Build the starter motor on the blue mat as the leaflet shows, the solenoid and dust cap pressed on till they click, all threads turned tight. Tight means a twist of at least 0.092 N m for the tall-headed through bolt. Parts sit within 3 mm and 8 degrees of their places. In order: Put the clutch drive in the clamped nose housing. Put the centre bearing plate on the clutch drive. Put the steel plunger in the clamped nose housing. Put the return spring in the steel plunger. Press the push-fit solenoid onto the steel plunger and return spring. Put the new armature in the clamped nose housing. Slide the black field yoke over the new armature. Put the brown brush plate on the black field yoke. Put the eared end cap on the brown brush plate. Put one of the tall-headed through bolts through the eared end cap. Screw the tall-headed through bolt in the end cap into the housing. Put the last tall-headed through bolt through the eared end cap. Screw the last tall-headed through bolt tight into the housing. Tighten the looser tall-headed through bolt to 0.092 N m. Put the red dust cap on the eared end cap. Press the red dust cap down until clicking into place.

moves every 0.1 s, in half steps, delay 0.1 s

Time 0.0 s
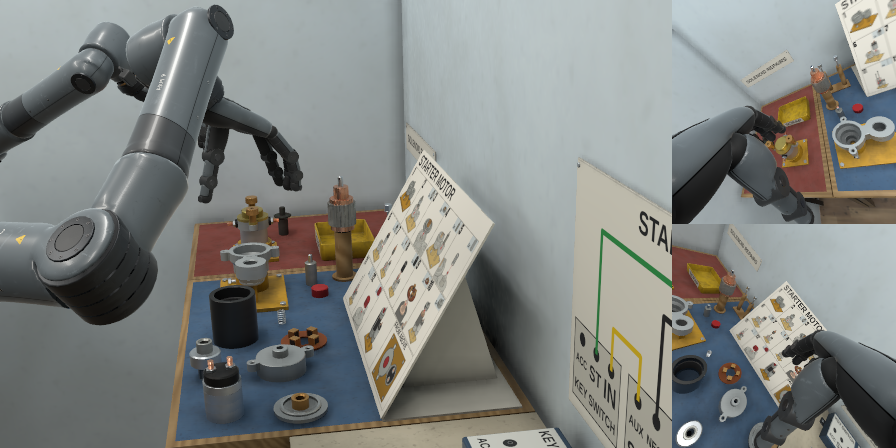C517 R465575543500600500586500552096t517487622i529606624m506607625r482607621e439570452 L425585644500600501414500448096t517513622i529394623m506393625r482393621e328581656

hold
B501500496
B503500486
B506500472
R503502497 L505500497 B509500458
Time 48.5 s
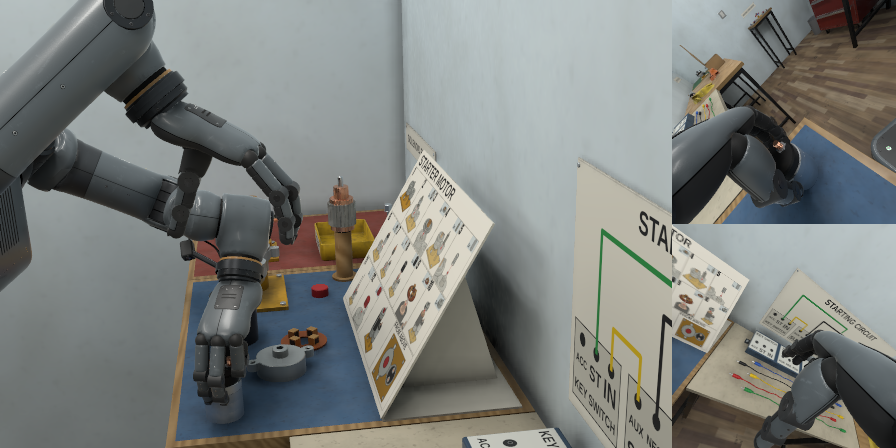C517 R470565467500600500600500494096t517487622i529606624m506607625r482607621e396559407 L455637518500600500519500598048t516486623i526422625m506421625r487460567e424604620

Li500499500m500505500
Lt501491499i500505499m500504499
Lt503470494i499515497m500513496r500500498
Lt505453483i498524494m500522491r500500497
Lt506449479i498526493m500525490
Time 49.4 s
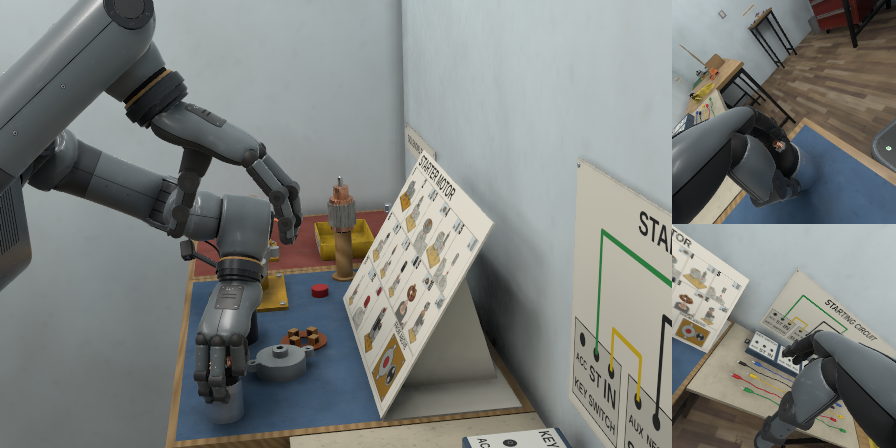C517 R470565467500600500600500494096t517487622i529606623m506607625r482607621e396559407 L455637518500600500518500598042t515483623i526423624m506425624r487460562e424604620

hold
hold
Lt509450478r500499498
L499486502
L499462504
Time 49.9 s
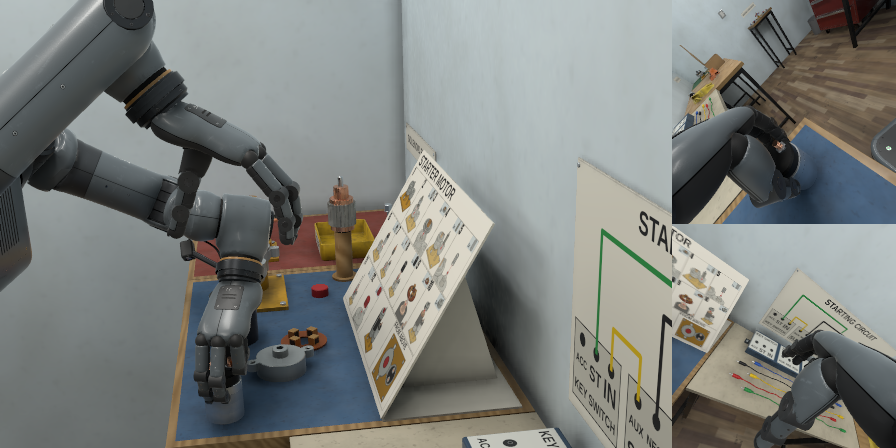C517 R470565467500600500600500494096t517487622i529606624m506607625r482607621e396559407 L455637518500600500519500598042t515483623i526423624m506425624r487459558e424603620

L499434514498502499500t508449478r500499498
L500414530
L501416553500504500500
L500436577
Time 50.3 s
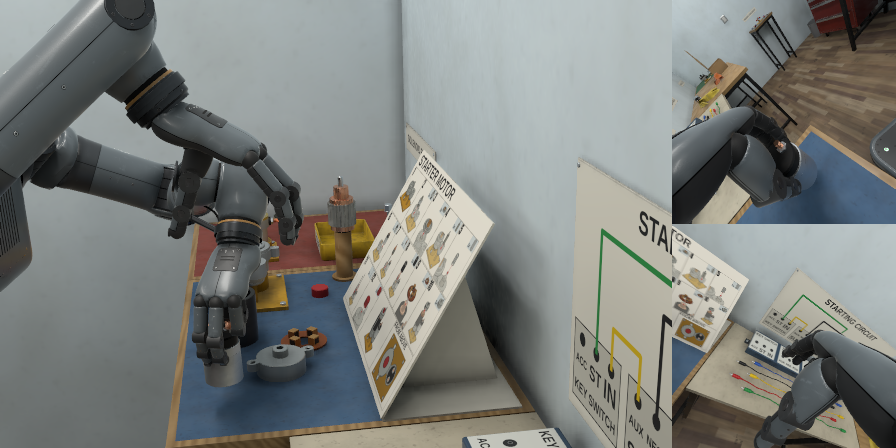C517 R470565467500600500600500494096t517487622i529606624m506607625r482607621e396559407 L456621525501600500520500598042t516483623i526423624m506425624r487458557e425597624

L501454593499504502500
L503468600499506502500
L502474601500506500500
L502476601502506501500
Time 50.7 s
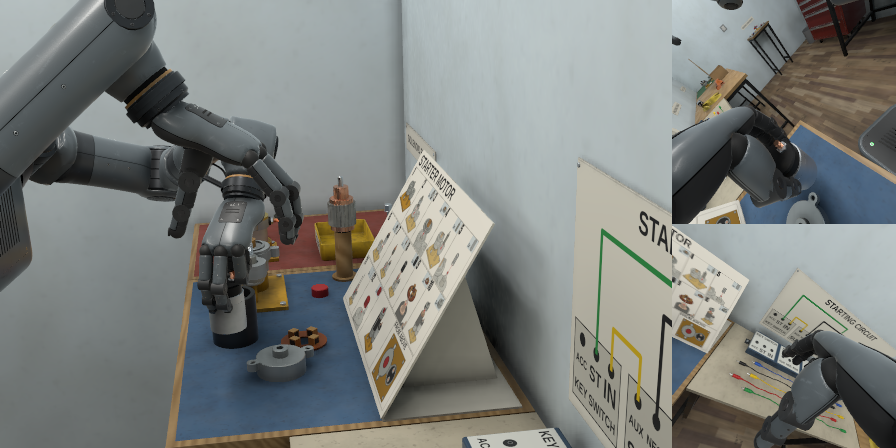C517 R470565467500600500600500494096t517487622i529606624m506607625r482607621e396559407 L456614546501600499524501597042t516483623i526423624m506425624r487458556e415591638

L502476601502506501500
L502476601500506500500
L502476604500506500500
L502476604502506501500
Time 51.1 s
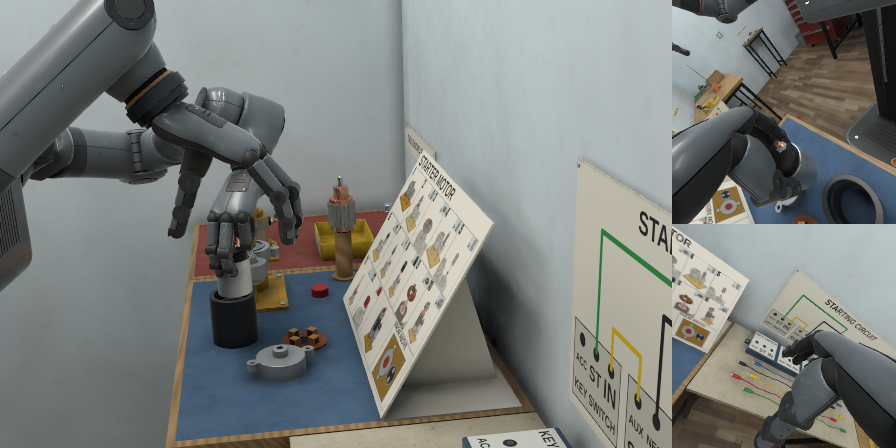C517 R470565467500600500600500494096t517487622i529606623m506607625r482607621e396559407 L456609568501600499528501596042t516483623i526423624m506425624r487458556e403586647

L501476603502506501500
L501476603502506501500
L502476601502506501500
L502476601500506500500
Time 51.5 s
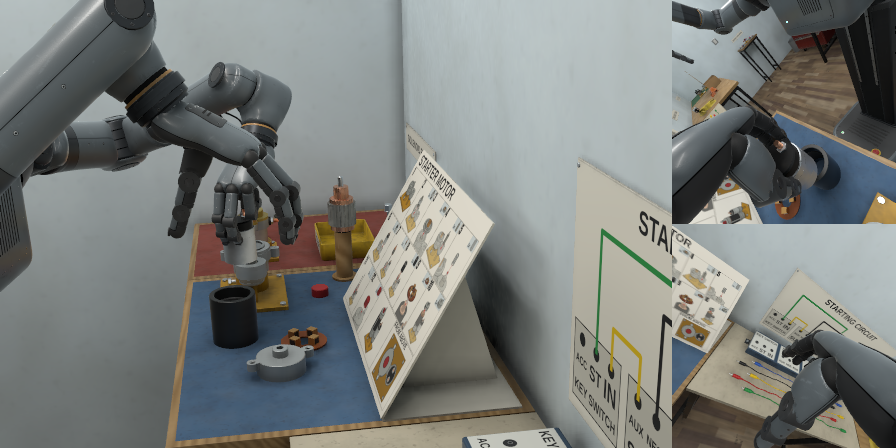C517 R470565467500600500600500494096t517487622i529606624m506607625r482607621e396559407 L457604591501600500533500595042t516483623i526423624m506425624r487458556e394581652

L502478601500506500500e470478513
L502482598502506501500e476462512
L500494577502504501500e477462510
L501514543e482478507
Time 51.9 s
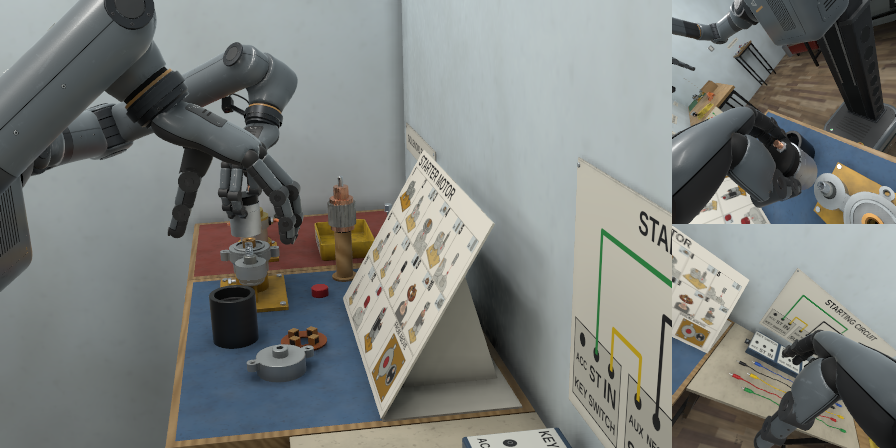C517 R470565467500600500600500494096t517487622i529606623m506607625r482607621e396559407 L457601611501600499537500593042t516483623i526423624m506425624r487458556e388574655

L500520517
R500500497 L499510504
hold
hold
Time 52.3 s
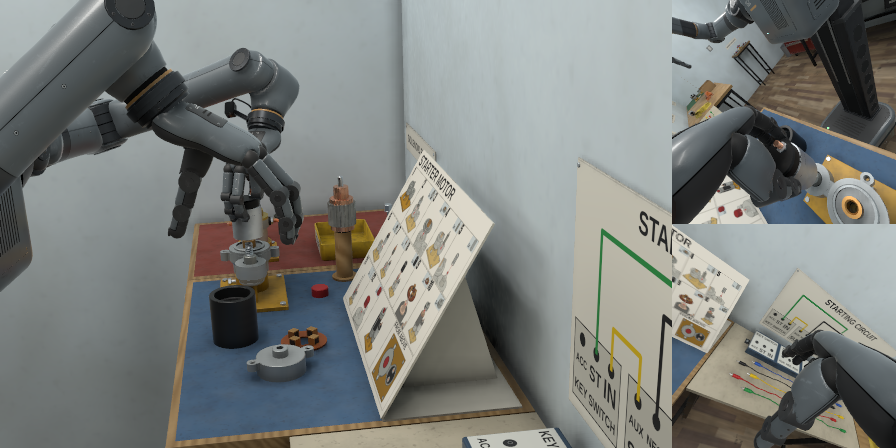C517 R470565467500600500600500494096t517487622i529606624m506607625r482607621e396559407 L457605613500600500537500593042t516483623i526423624m506425624r487458556e386574655

hold
hold
Lt509449477m500526490r500499500
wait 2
L498504499503500502500
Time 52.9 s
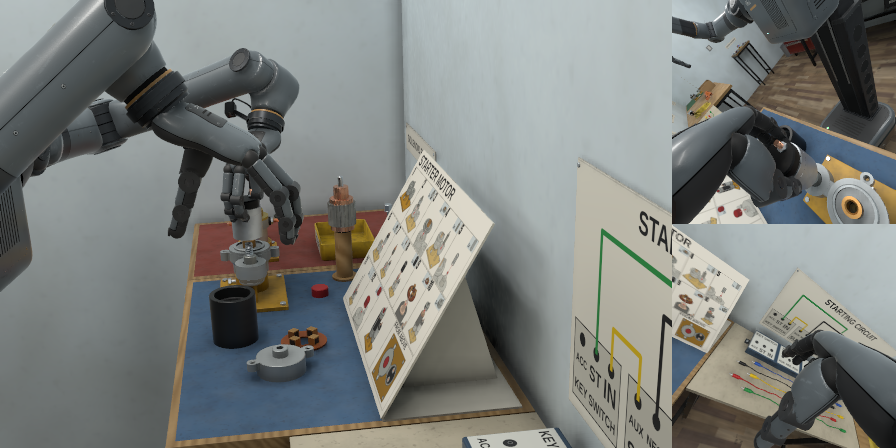C517 R470565467500600500600500494096t517487622i529606624m506607625r482607621e396559407 L457605613500600500537500593042t517483623i526423625m506425624r486457556e387574655

L498512499508498503500
L500512500
L500510500
L498516499
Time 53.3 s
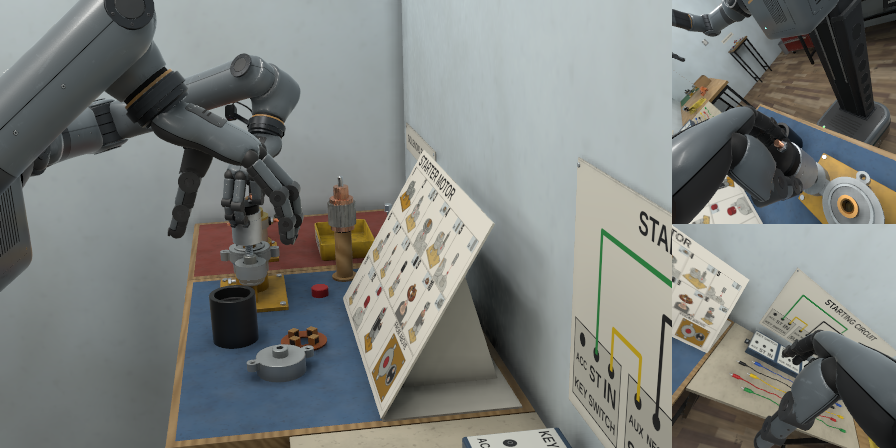C517 R470565467500600500600500494096t517487622i529606624m506607625r482607621e396559407 L457608613499600503536497593042t517483623i526423625m506425624r486457556e387574655

L498520499
L498522499
L498522499
L501522498
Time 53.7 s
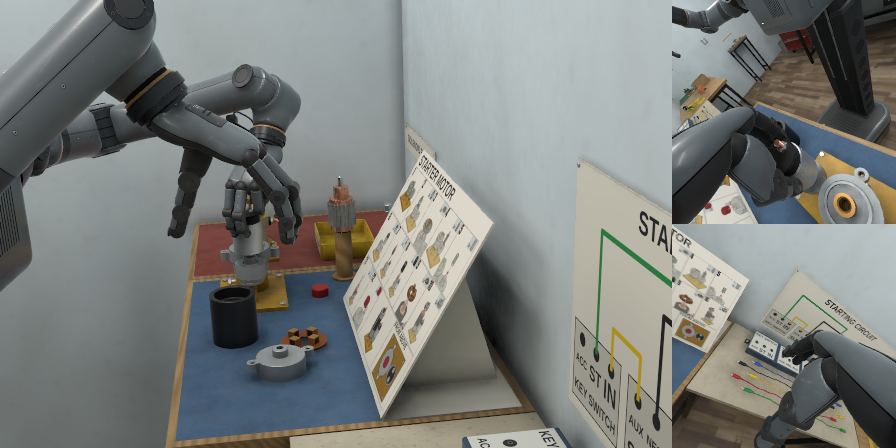C517 R470565467500600500600500494096t517487622i529606624m506607625r482607621e396559407 L457613613499600503536498593042t517483623i526423625m506425624r486457556e386577655

L501518498
L498516499
L498514499
L497520500
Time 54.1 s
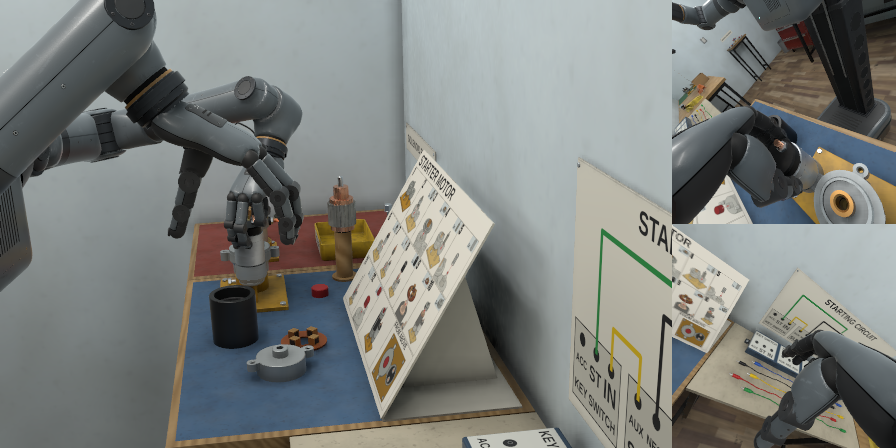C517 R470565467500600500600500494096t517487622i529606624m506607625r482607621e396559407 L457617613499600503536497593042t517483623i526423625m506425624r486457556e386578655

L499526502
L499526502t506449477i498528492
L499526502
hold
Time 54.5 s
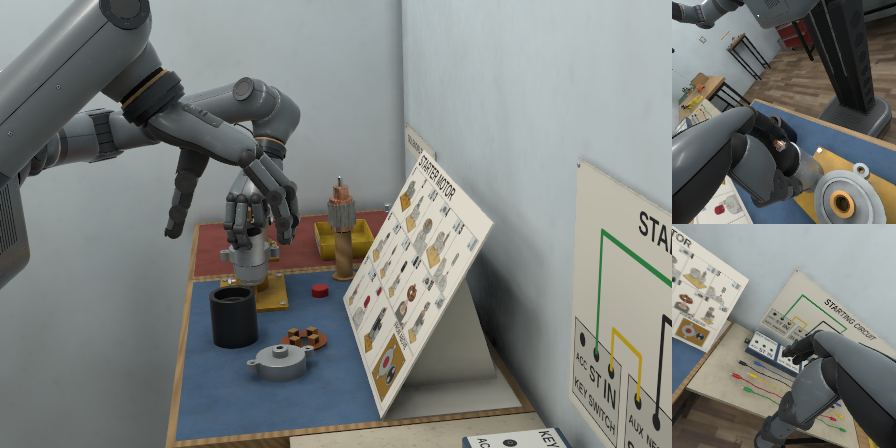C517 R470565467500600500600500494096t517487622i529606624m506607625r482607621e396559407 L457617613500600503536497593042t517483623i526424624m506426624r486457556e386578655

hold
L499530502
L500534503
L499534504
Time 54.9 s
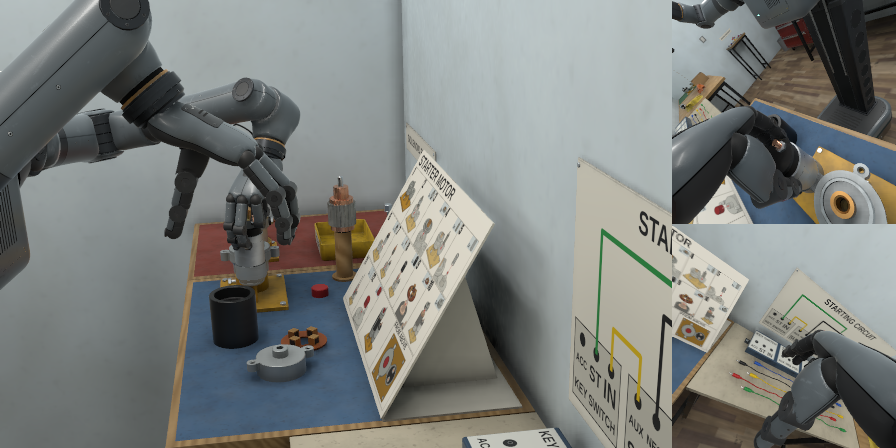C517 R469565467500600500600500494096t517487622i529606624m506607625r482607621e396559407 L457617612500600503536497593042t516484623i526424624m506426623r486457556e386579654

hold
hold
L500524503
L499514504
L499506504
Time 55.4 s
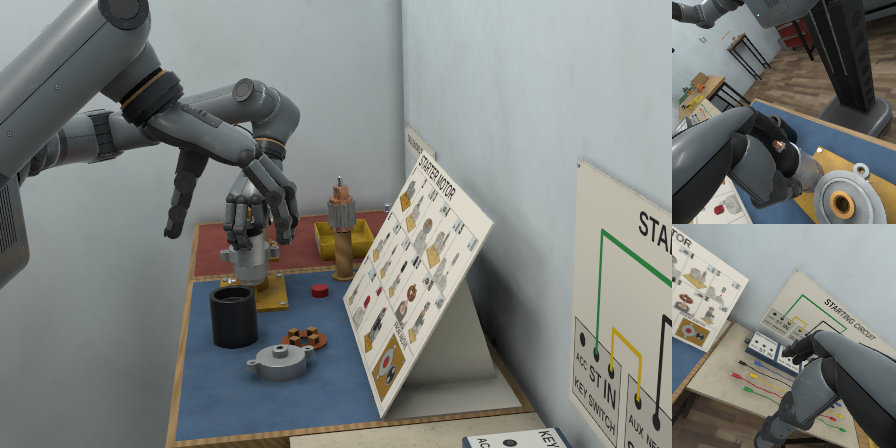C517 R469565467500600500600500494096t517487622i529606624m506607625r482607621e396559407 L457617612500600503536497593042t516484623i526424624m506426623r486457556e386579655

L499500502
L499498502
L498498503
hold
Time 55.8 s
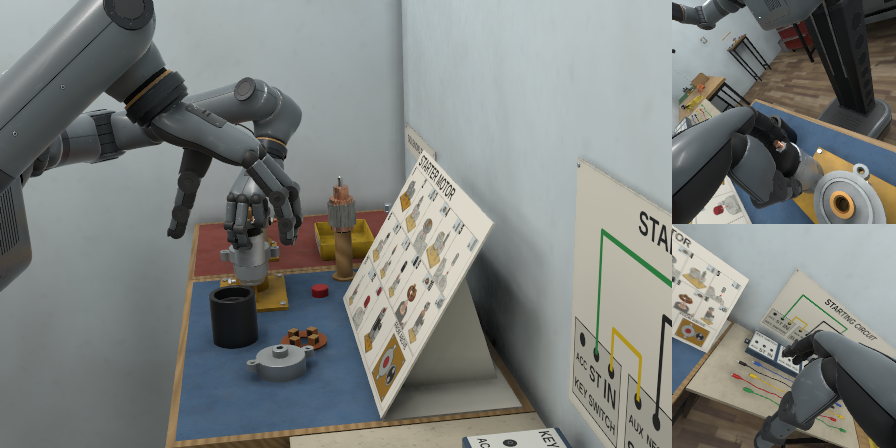C517 R470565467500600500600500494096t517487622i529606624m506607625r482607621e396559407 L457617613499600503536498593042t516484623i526424624m506426624r486457556e386579655

R499500502
L499502502t504459487i498521495m500519493
Lt501485498i499507499m500507498
Lt500501500i500499500m500499500
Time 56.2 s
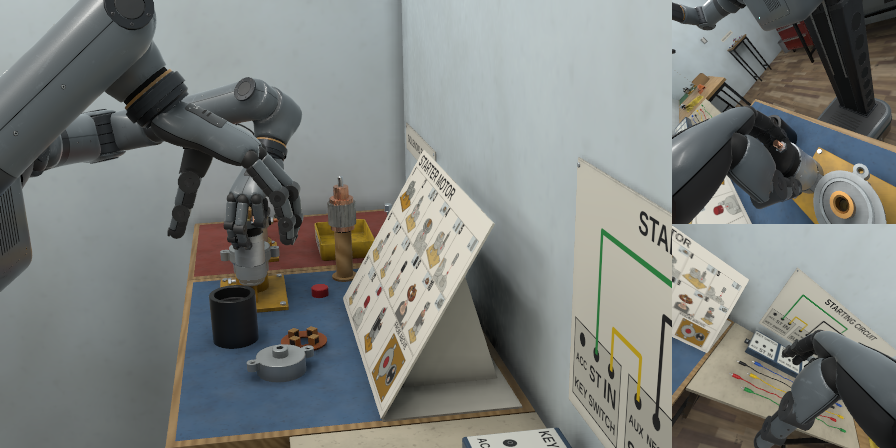C517 R470565467500600500600500494096t517487622i529606624m506607625r482607621e396559407 L457617613499600503536498593043t516484623i526424624m506426624r486457556e386579655

Lt500501500m500499500
Lt500501500i500498500m500499500
Lt500501500i500498500m500498500
Lt500505499i500495500m500495500r500501502
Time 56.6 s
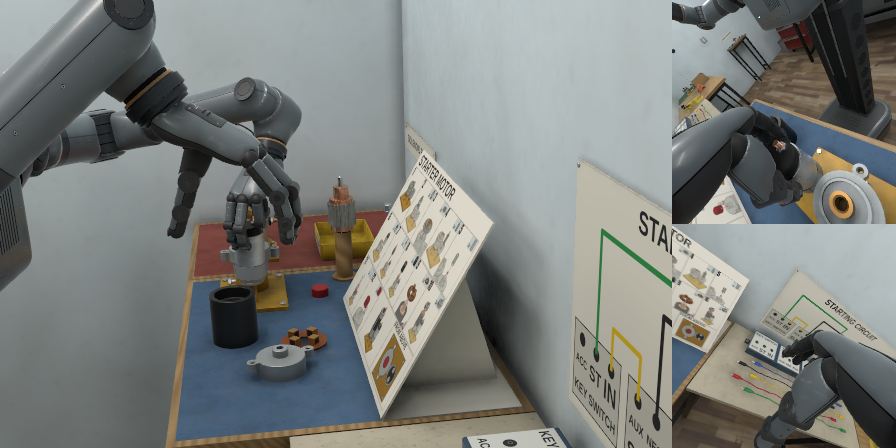C517 R470565467500600500600500494096t517487622i529606623m506607625r482607621e396559407 L457617613499600503536498593048t516487623i527421624m506423624r486457556e386579655

Lt501508500i501490500m500490500r500501505
Lt501505500i501493500m500491500r500503506
R500500497 Lt501501500i500497500m500496500r500502506
Lt500499500i500502500m500501500r500501505
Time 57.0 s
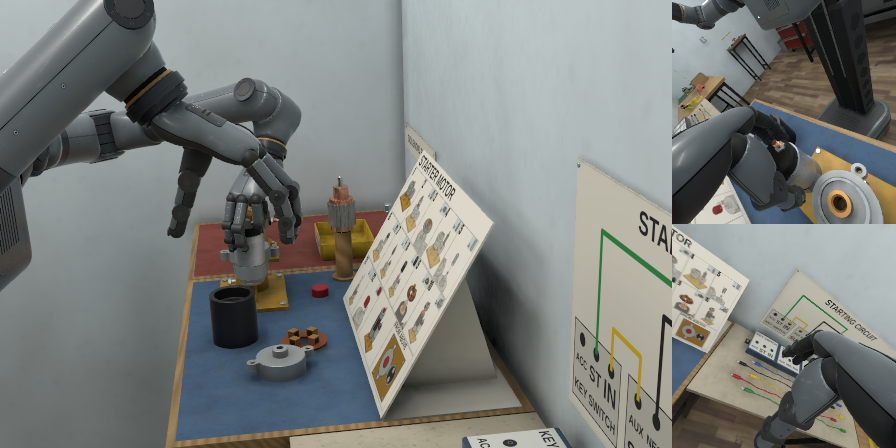C517 R470565467500600500600500494096t517487622i529606623m506607625r482607621e396559407 L457617613499600503536497593063t517492623i527413624m506413624r487460563e386579655

R500500500 Lt500499500i500503500r500500504
hold
hold
L500496500t500499500
L500474500e500482503
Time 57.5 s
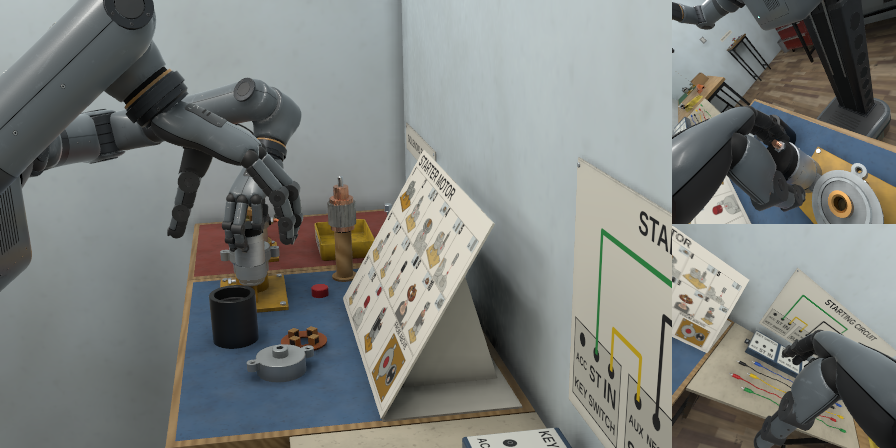C517 R470565467500600500600500494096t517487622i529606623m506607625r482607621e396559407 L457617613499600503536498593060t517492623i527415624m506415624r487460566e386578655

L502448501500498500500
L510426507500494500500
L519414514500486500500
L539420529500474500500
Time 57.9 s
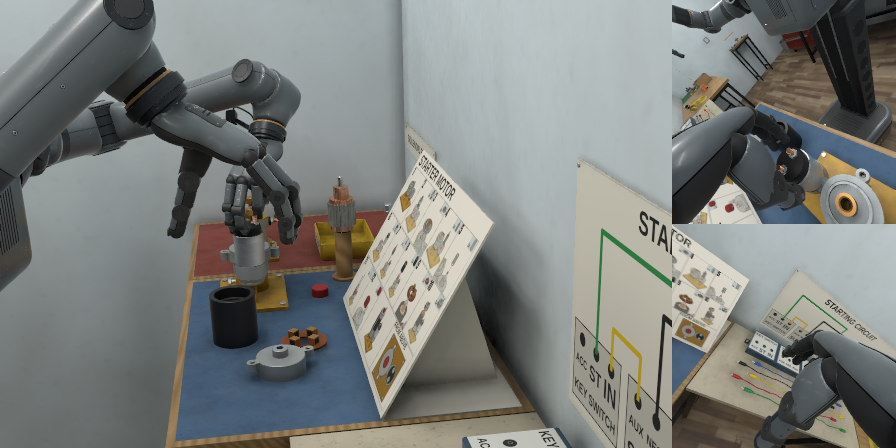C517 R470565467500600500600500494096t517487622i529606624m506607625r482607621e396559407 L459604614499600503532497595059t517491623i527416624m506415624r487460566e388572655

L556434542498464499500
L573458552498454499500
L581482558498448499500
L583498559498446499500
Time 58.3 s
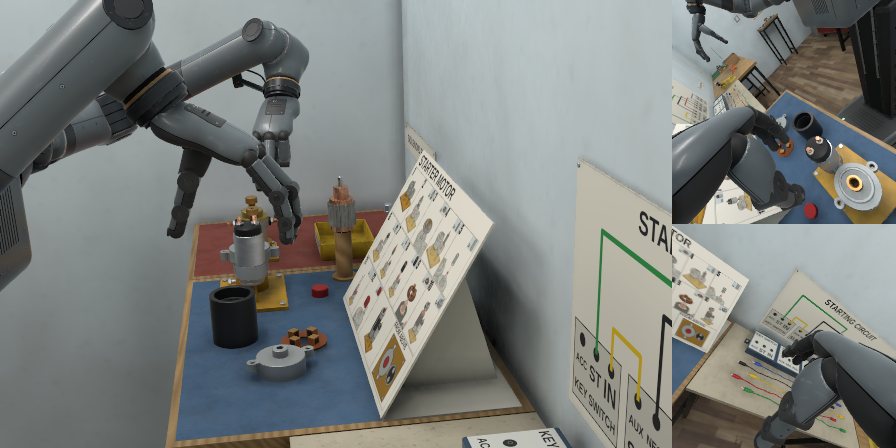C517 R470565467500600500600500494096t517487622i529606623m506607625r482607621e396559407 L472592624499600502503498600059t517491623i527416624m506415624r487460566e395570653

L583504559498446499500
L581506555500448497500
L576506552501452498500
L559506541501462498500
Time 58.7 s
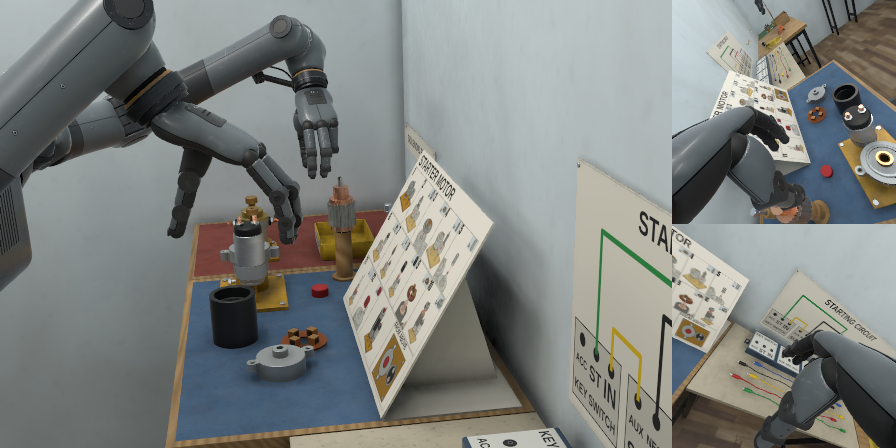C517 R470565467500600500600500494096t517487622i529606623m506607625r482607621e396559407 L490592637499600500463500593059t517491623i527416624m506415624r487460566e403571650

L540504527501474498500
L519502514501486498500
hold
L500502500
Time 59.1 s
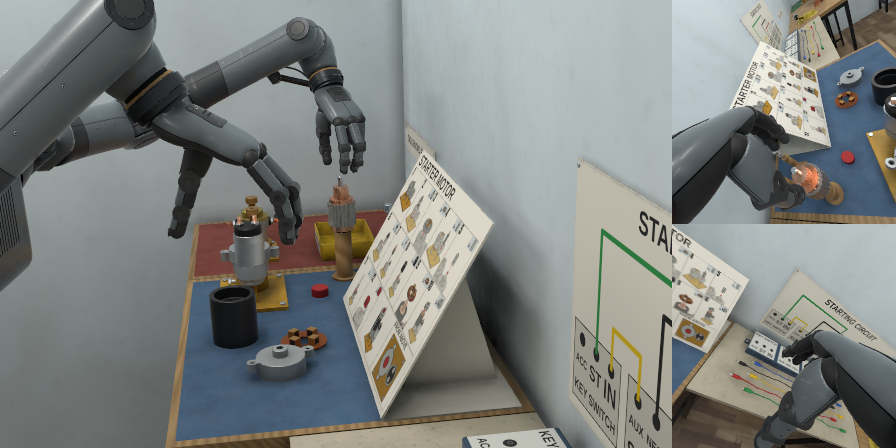C517 R470565467500600500600500494096t517487622i529606624m506607625r482607621e396559407 L497592642500600499448500585059t517491623i527416624m506415624r487460566e406571649

hold
hold
hold
L500500500
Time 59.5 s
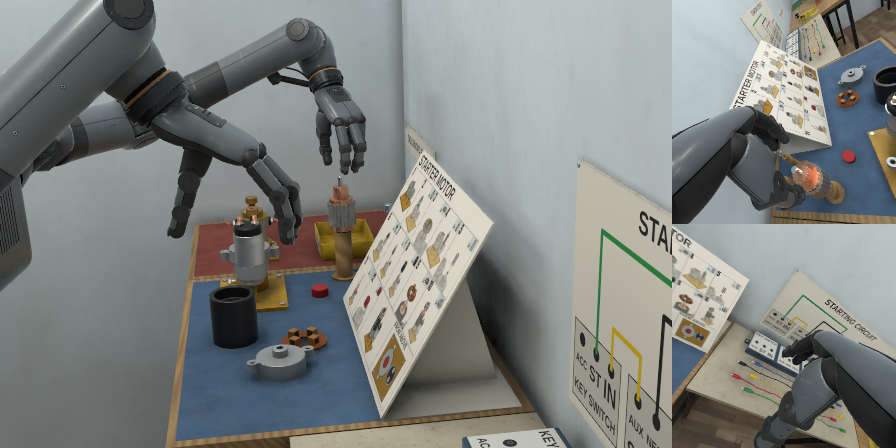C517 R470565467500600500600500494096t517487622i529606624m506607625r482607621e396559407 L497593642500600500448500586059t517491623i527416624m506415624r487460566e405571649

L500500500
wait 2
L500516503t500494500i499506500m500505500
L502534504m500510500
L502542504m500505500e490508503
L500540503t500495500i500505500m500505500
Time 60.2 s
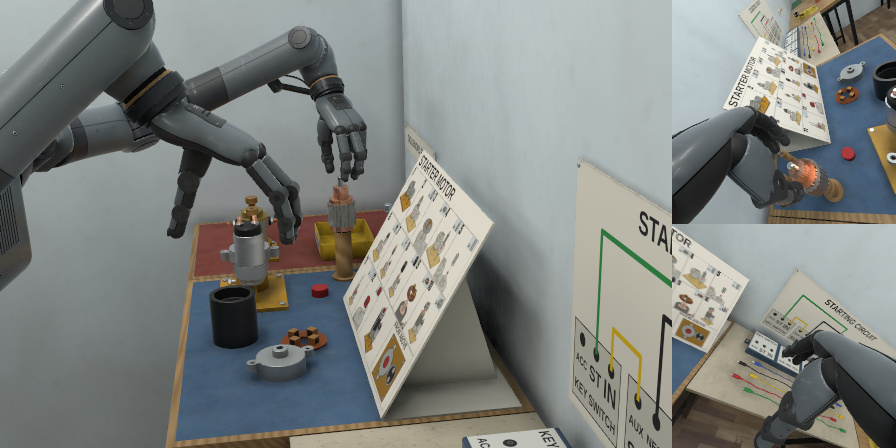C517 R470565467500600500600500494096t517487622i529606624m506607625r482607621e396559407 L498600643500600500448500586047t517485623i526421624m506422624r487460566e405572649

L500536500i500505500m500503500
L498530499t500496500
L498518499t500497500i500501500
Lt501486498i500506499m500507498r500500498
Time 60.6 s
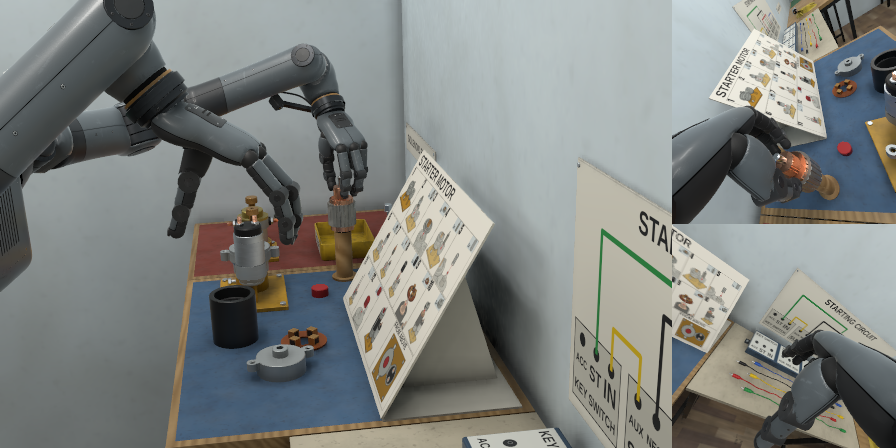C517 R470565467500600500600500494096t517487622i529606624m506607625r482607621e396560407 L498605643500600500448500586039t517482623i526425624m506425624r487460566e403575649

Lt500499500i500501500m500501500r500500501
Lt500491498i500505499m500505499r500500499
Lt499506501i500497500m500496501r500500501
Li500497501m500497501
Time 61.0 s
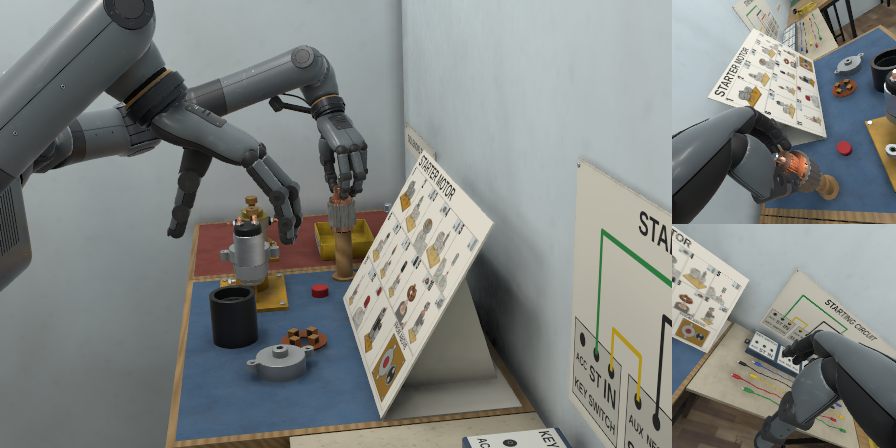C517 R470565467500600500600500494096t517487622i529606624m506607625r482607621e396560407 L498605643500600500448500586029t517474622i526429624m506429623r487460566e403575649

Lt500500501i500502501m500503501
Lt500497501i500503501m500504501
Li500505500m500505500
Lt500496500i499506500m500505500
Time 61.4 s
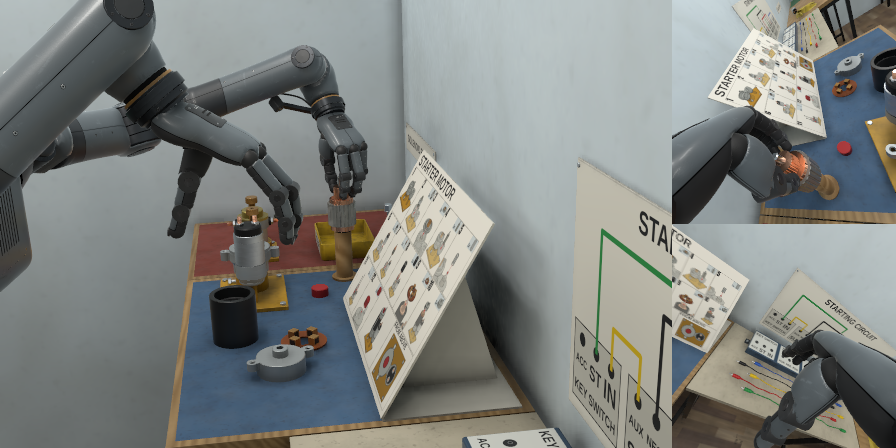C517 R470565467500600500600500494096t517487622i529606624m506607625r482607621e396560407 L498605643500600500448500586028t517475624i526431625m506431625r487460566e403575649

Lt500495500i499506500m500506500
Li499506500m500505500
Lt500501500i500501500
Lt501484495i499509497m500507496r500500499
Lt504468487i499517494m500515493r500500497
